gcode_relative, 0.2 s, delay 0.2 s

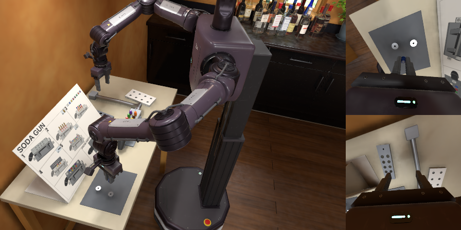R 565 -201 1016, 0 0 -100, -45 -89 0, 68. L 464 325 929, 0 0 -100, 77 -64 0, 12. Base. Camera 314 929 1812, -9 -75 -66, -100 5 9

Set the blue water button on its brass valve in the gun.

T2 G91 G1 X-1.7 Y-24.1 Z18.7 A0.4 B-0.2 C-2.2 S0.0
